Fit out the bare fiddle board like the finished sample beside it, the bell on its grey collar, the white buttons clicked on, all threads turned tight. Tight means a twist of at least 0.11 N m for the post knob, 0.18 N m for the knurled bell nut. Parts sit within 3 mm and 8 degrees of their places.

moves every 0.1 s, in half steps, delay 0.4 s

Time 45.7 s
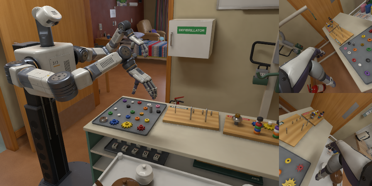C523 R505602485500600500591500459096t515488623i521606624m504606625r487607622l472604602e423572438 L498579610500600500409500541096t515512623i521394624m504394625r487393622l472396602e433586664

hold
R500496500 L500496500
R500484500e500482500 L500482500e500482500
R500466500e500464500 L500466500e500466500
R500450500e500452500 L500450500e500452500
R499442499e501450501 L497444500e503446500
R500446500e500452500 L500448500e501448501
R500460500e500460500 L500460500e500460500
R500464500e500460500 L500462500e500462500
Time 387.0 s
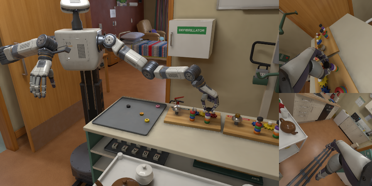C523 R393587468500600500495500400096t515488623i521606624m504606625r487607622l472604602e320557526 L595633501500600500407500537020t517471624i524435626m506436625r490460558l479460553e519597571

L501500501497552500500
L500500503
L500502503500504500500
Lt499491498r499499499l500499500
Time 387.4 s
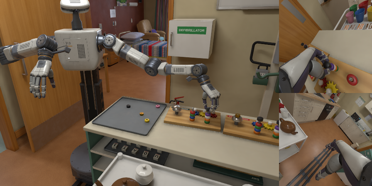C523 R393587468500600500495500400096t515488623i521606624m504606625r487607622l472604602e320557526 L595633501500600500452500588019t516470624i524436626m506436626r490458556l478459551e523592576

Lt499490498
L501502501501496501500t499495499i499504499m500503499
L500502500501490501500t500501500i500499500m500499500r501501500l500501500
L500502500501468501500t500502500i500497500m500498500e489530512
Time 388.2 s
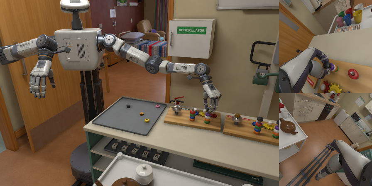C523 R393587468500600500495500400096t515488623i521606624m504606625r487607622l472604602e320557526 L596633501500600500461500592022t516472624i524435626m506435626r490458556l478458551e524588573

L500498497501400499500i499500500r499501507l501501503
L500500497501400499500l501501505
L500500497500398500500r500501504l500501504
L500498497500420500500r500501503l500501504
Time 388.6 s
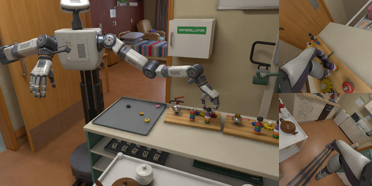C523 R393587468500600500495500400096t515488623i521606624m504606625r487607622l472604602e320557526 L596633501499600500416499554029t516475624i524431626m506431626r491458556l478459552e520597575

L499496499503458500500r500500502
Lr500500502l500500502
hold
Lr500500501
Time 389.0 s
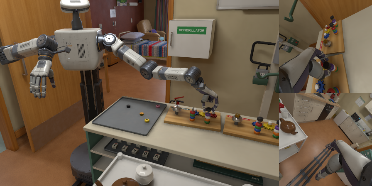C523 R393587468500600500495500400096t515488623i521606624m504606625r487607622l472604602e320557526 L595634501500600499401500488029t516475624i523431626m506431626r490460563l479461557e516594563

hold
hold
Lt499495500i500507499m500506499
hold
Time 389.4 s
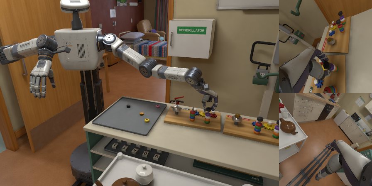C523 R393587468500600500495500400096t515488623i521606624m504606625r487607622l472604602e320557526 L595633501500600500403500477029t516475624i523431626m506431626r490460566l478461560e514589557

Li500506500
Lt500499500i500501500m501500500
Lt501494498i500502499m500502499r500500499l501500499
Lt501489497i499504498m500504498r500500497l501500497
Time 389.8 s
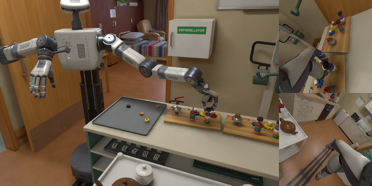C523 R393587468500600500495500400096t515488623i521606624m504606625r487607622l472604602e320557526 L595633501500600500403500477024t515473624i523434626m506433625r490460566l478461560e514589557

Lt501487496i499506498m500506498
Lr500500497
Li499506498r500500497l501500497
L501498499
L501500499500522500500t501489497r500500497
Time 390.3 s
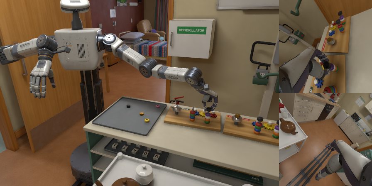C523 R393587468500600500495500400096t515488623i521606624m504606625r487607622l472604602e320557526 L595633501500600500403500477021t515471624i524436625m506435625r490460564l479461558e514589557

L501500499499558499500i499506499r500500497l500500498
L500500500497588500500
L501498501499600501500
L500500500500604500500t501488497r500499498l500499498
L500498500500602500500
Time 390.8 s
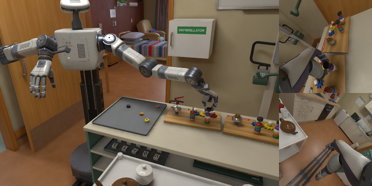C523 R393587468500600500495500400096t515488623i521606624m504606625r487607622l472604602e320557526 L595633501500600501402500482020t515471624i523436625m507435625r490460560l479461555e515590558

L500498500499600501500
L500498500499598501500r499499499l500499499
L500498500497584500500e526438489
L500498500497552500500
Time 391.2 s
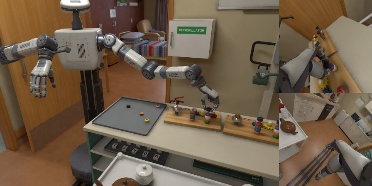C523 R393587468500600500495500400096t515488623i521606624m504606625r487607622l472604602e320557526 L595633501500600501411499546020t516471624i523436625m506436625r491460558l479460553e519597573

L500498500499518499500r500498499l500499500
hold
L500498500
hold
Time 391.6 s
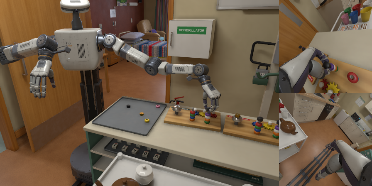C523 R393587468500600500495500400096t515488623i521606624m504606625r487607622l472604602e320557526 L595633501500600500458499591020t516471624i523437625m506436625r490459556l478459551e524589574

hold
L500498500500494500500t499492498i500504499m500503499
L500498500500484500500t500498500i500501500m500501500
L500498500500456500500t500502500i500498500m500498500e491538516
L500500500501426501500t501503500i499496500m500496500
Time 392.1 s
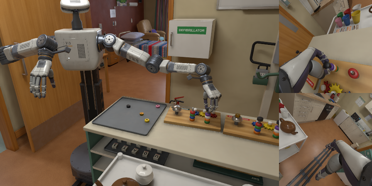C523 R393587468500600500495500400096t515488623i521606624m504606625r487607622l472604602e320557526 L596633501500600500466500594020t516471624i523436625m507436625r490457556l478458551e525587573

L500500500500408500500t501503500
L500500500500410500500i500498500
L499500499500440500500t499501500i500498500r500501502l500501501
L499500499500474500500r500503503l500500503
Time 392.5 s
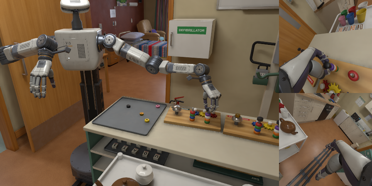C523 R393587468500600500495500400096t515488623i521606624m504606625r487607622l472604602e320557526 L596633501500600500453500588022t516473624i524436626m507435625r490457556l478458551e524590575

Li500499500m500499500r500502506l500501503
Lt499500500r500501504l501502506
Lr500500503
Lr500500502l500500503
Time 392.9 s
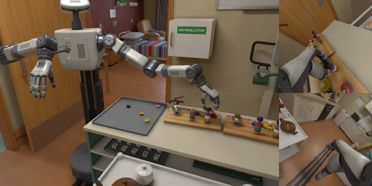C523 R393587468500600500495500400096t515488623i521606624m504606625r487607622l472604602e320557526 L596633501500600500413500550028t517475624i523432626m507432625r490457556l478458551e521596575

Lr500500502l500500502
L501500501r500500502
Lr500500502
Lr500500502
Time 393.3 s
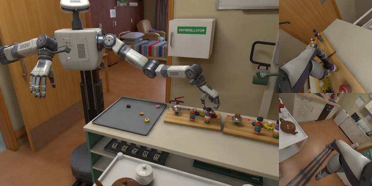C523 R393587468500600500495500400096t515488623i521606624m504606625r487607622l472604602e320557526 L595633501500600500412500548029t515475624i523431626m507431625r490460561l479460557e521596575

Lr500500502l501500501
hold
hold
Lt500495500i500506500m500505500
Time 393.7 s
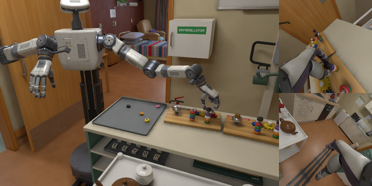C523 R393587468500600500495500400096t515488623i521606624m504606625r487607622l472604602e320557526 L596633501500600500412500548029t515475624i523431626m507431625r490460565l478461559e521596575

hold
Lt500495500i500506500m500505500
Lt500501500i500501500m500505500
Lm500505500
Lt500494499i500505499m500502499
Lt501483495i499509497m499505497r500500498l500500498
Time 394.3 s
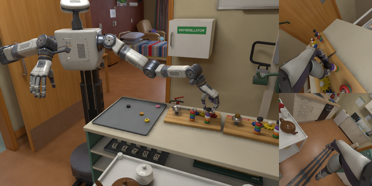C523 R393587468500600500495500400096t515488623i521606624m504606625r487607622l472604602e320557526 L596633501500600500412500548023t515473625i523435626m507435625r490460566l479461560e521596575

Lt502479494i499510497m499506496r500500497
Lm499507497l500500497
Lt502482495i498510497r500500497
Lr500500497l501500498
Ll501499498
L500498500500512500500i499510497r500500497l501499498
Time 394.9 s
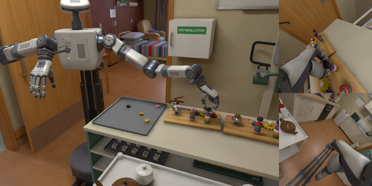C523 R393587468500600500495500400096t515488623i521606624m504606625r487607622l472604602e320557526 L596633501500600500412500548020t515472624i524437626m506437625r490460564l479460558e521596575

L500500500500530500500
L500500500500544500500r500499497l500500498
L500500500500550500500
L500500500500552500500l500500498
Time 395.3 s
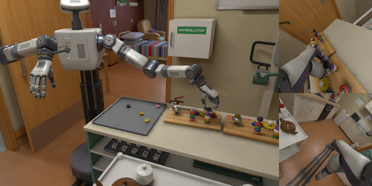C523 R393587468500600500495500400096t515488623i521606624m504606625r487607622l472604602e320557526 L595633501500600500413500549020t514472624i523437626m506437625r490460561l479460555e521596575

L500500500500552500500
L500500500500552500500r499499499l500499498
L499500501500550500500
L499500501499540499500
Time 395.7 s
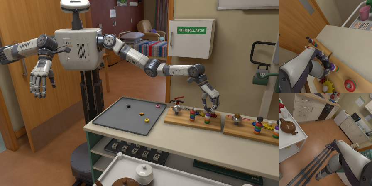C523 R393587468500600500495500400096t515488623i521606624m504606625r487607622l472604602e320557526 L596633501500600500431500573019t515471624i524437626m506437625r490459558l479460553e523594577

Lt502481494i498511496m500507497r500499499
L499500501500506500500t502483495i498511497
Lt502482494r500499499
Lt502480493i498513496m500509496
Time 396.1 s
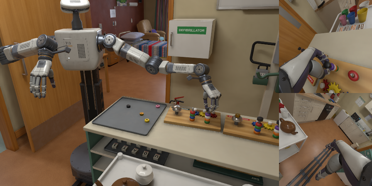C523 R393587468500600500495500400096t515488623i521606624m504606625r487607622l472604602e320557526 L596633501500600500460500592019t515471624i524436626m506437625r490458557l478459551e524589575

Lt501484495i498511497m500507497
L499500499500496500500t500495499i500504499m500502499
L499500499500484500500t500501500i500499500m500499500
L497500500501454501500t500503500i500497500m500497500e488540519
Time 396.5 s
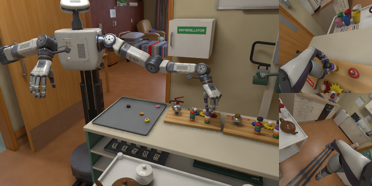C523 R393587468500600500495500400096t515488623i521606624m504606625r487607622l472604602e320557526 L596633501500600500465500594019t515471624i524436626m506437625r490457556l478459551e525587573

L499500501501426501500t500504500i500495500m500496500
L499502501500408500500
L500500500501410499500t500502500
L500498497499440499500i500499500m500499500r500502502l500501501
L500498497499474499500m500499500r500501504l500501503
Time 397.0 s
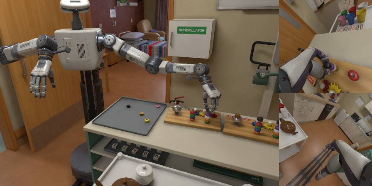C523 R393587468500600500495500400096t515488623i521606624m504606625r487607622l472604602e320557526 L596633501500600500453500588023t515473624i524434626m506435625r490457556l478459551e524590575

L500500500500496500500m500499500r500503505l501503504
Lm500499500r500501506l501501505
hold
Lt500495500i500507499m500505500r500500505l500500505
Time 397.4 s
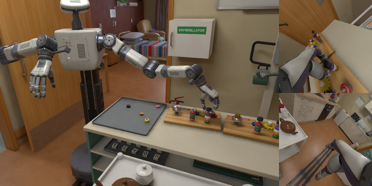C523 R393587468500600500495500400096t515488623i521606624m504606625r487607622l472604602e320557526 L595633501500600500413500550029t515476624i524431626m506432625r490458556l478459551e521597575

Lm500505500l500500503
Li500507499r500500502
Lt500499500i499500500m500505500
Lt501496499i499502499m500502499
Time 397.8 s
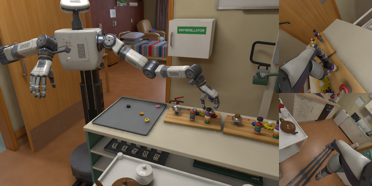C523 R393587468500600500495500400096t515488623i521606624m504606625r487607622l472604602e320557526 L595633501500600500412500548030t515476624i524430626m506431625r490460563l479461556e521597575

Lt501486496i499507498m500505497r500499498l500500498
Lt502479493i499511497m500508496r500500497l501500497
Lt502484495i499509497m500507497
Li498509498r500500497l501499497
Lt502485496r500500497
Ll500500498
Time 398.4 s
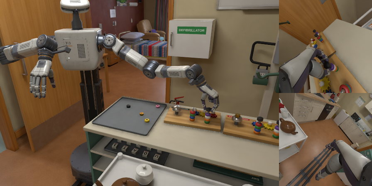C523 R393587468500600500495500400096t515488623i521606624m504606625r487607622l472604602e320557526 L595633501500600500412500548021t515471624i524435625m506436625r490460566l479461559e521597575

L501500501r500500497l500500498
L501500501500512500500
L501500501500530500500i499509497r500499497l500499498
L501500501500544500500
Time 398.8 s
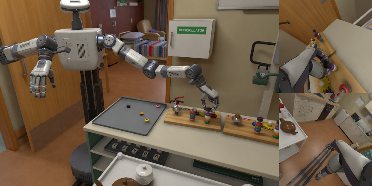C523 R393587468500600500495500400096t515488623i521606624m504606625r487607622l472604602e320557526 L595633501500600500412500548019t515470624i524436625m506437625r490460562l479460555e521597575

L501500501500550500500
L500500500500552500500t499485495r499499498l500499499
L500500500500552500500t498484495i499510497
L500500500500550500500t498482494i498512496m500507497l500499499
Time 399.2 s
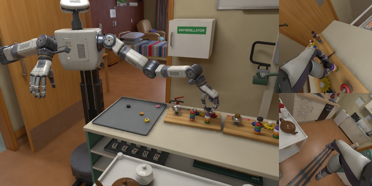C523 R393587468500600500495500400096t515488623i521606624m504606625r487607622l472604602e320557526 L595633501500600500417500556019t516471624i523436626m506437624r490460559l479460553e521596576

L500500500500550500500t498480493i498513496m500508497r500498499
L500498500500540500500t497479492i498514495
L497498500500522500500
L497498500t495479492
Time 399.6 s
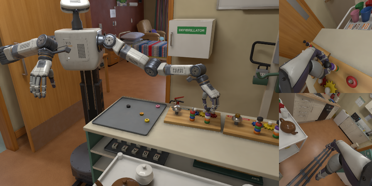C523 R393587468500600500495500400096t515488623i521606624m504606625r487607622l472604602e320557526 L596633501500600500442500581019t518470624i524435625m506438624r490458557l478459552e523593577

hold
L497498500500502500500
Lt494479493
hold
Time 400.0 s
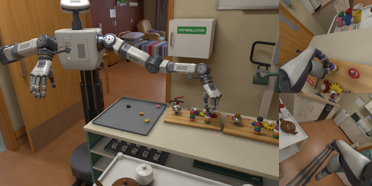C523 R393587468500600500495500400096t515488623i521606624m504606625r487607622l472604602e320557526 L596633501500600500465500594018t519470624i523435625m506439624r490457556l478458551e525587573

L497498500500500500500t496484495i499511497m500505498
L497498500500496500500t499494498i500504499m500502499
L497498500500486500500t501501500i500499500m500499500
L497500500500464500500t500503500i500497500m500497500
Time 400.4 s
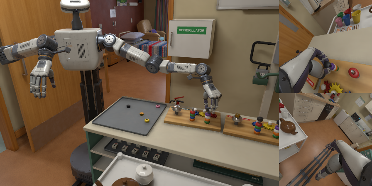C523 R393587468500600500495500400096t515488623i521606624m504606625r487607622l472604602e320557526 L596633501500600500466500594018t519470624i523435625m506439624r490457556l478458551e525587573

L497500500503442500500t500503500i500496500m500497500
L497500500501428499500
L500498500500430500500i499500500m500499500
L501500499500454500500i500501500
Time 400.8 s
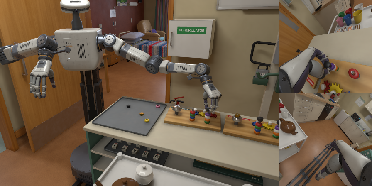C523 R393587468500600500495500400096t515488623i521606624m504606625r487607622l472604602e320557526 L596633501500600500462500592020t519471624i523434625m506438625r490457556l478458551e524588574

L501500499500482500500
Lm500499500r500501501l500501501
Lt498501500m500498500r500501502l500500503
Lr500502506l501502505
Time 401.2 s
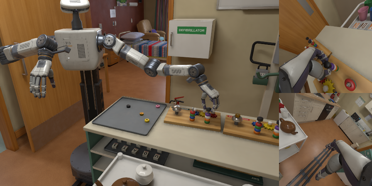C523 R393587468500600500495500400096t515488623i521606624m504606625r487607622l472604602e320557526 L595633501500600500426500567026t518474624i523430625m506434625r490457556l478458551e522595578

Lt497497500i500505500m500504500r500502509l501502507
Lm500504500l501502506
Li500505500
Lt499500500i500501500m500499500
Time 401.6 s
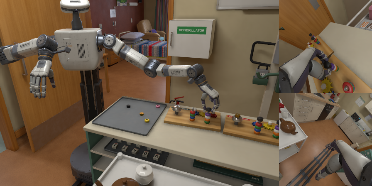C523 R393587468500600500495500400096t515488623i521606624m504606625r487607622l472604602e320557526 L596633501500600500421500561027t518474624i523431625m506433625r490458557l478459552e522595577

Lt500491498i499505499m500503499r500500499l500500499
Lt501482495i499509497m500508497r500500497l500500497
Lt501480494i499510497m500509497l501500497
Li499510497r500500497
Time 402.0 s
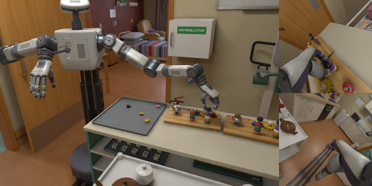C523 R393587468500600500495500400096t515488623i521606624m504606625r487607622l472604602e320557526 L596633501500600500421500561023t516473624i524434626m506435625r490460566l479461560e522595577

Lt501480494i498511497m499509497r500500497l501499497
Li498512496m499510496
Lt501479493r500500497
L500500500r500499497l500500498
L500500500500512500500t502478492l500500498
L500500500500532500500i498512496r500499498l500500498
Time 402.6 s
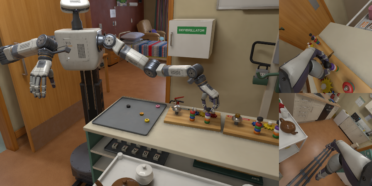C523 R393587468500600500495500400096t515488623i521606624m504606625r487607622l472604602e320557526 L596633501500600500421500561020t516471624i524436625m506437625r490460562l479461556e522595577

L500500500500548500500m500510496r500499498l500499498
L500500500500554500500
L500500500500554500500t497478493i498514496r499499499
L499500499500554500500
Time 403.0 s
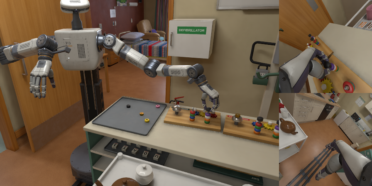C523 R393587468500600500495500400096t515488623i521606624m504606625r487607622l472604602e320557526 L596633501500600500424500565019t517470624i524436625m505437625r490459558l479460553e522595577

L499500499499544501500t493478492m500507497r499499499l500499499
hold
L496498499500508500500
Lt492479492i500516495m501505498
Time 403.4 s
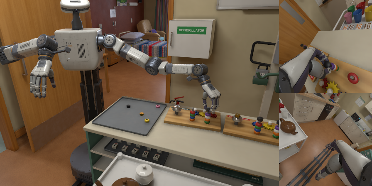C523 R394587468500600500495500400096t515488623i521606624m504606625r487607622l472604602e320557526 L596633501500600500452500588018t521470624i523434626m505439624r490458556l478459551e524591576

hold
Lt496485495i500512496m501504498
Lt497495498i499504499m500501499
Lt500501500i499499500m499499500
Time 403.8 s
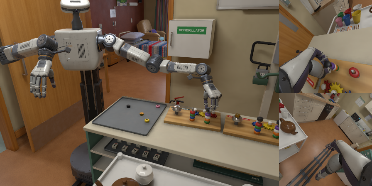C523 R394587468500600500495500400096t515488623i521606624m504606625r487607622l472604602e320557526 L596633501500600500466500594017t521469624i522434626m505440624r489457556l478458551e525586573

Lt500503500i499497500m499497500
Lt500505500i499495500m499495500
Lt497510500i500491499m500487500r500501504l500502504
Lt496508501i501494500m501485501l500501503
Lt495506501i501497500m501491501r500502507l501502506
Lm501498501l501501502
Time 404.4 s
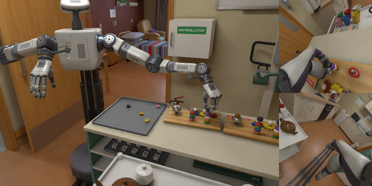C523 R393587468500600500495500400096t515488623i521606624m504606625r487607622l472604602e320557526 L596633501500600500466500594022t521472624i523431626m505438624r489457556l478458551e525586573

Lr500500504l500500502
Lr500500502l500500502
L500498500r500500502
L500492500r500500502
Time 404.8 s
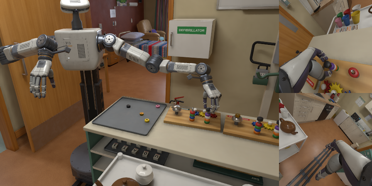C523 R393587468500600500495500400096t515488623i521606624m504606625r487607622l472604602e320557526 L596633501500600500466500594041t517481625i523425626m506424625r490459561l478460555e525586573

L500472500l501500502
L494452503r500500501
L472448515500506500500e501526534
L445460530500512500500e494556557
L424482544500514500500
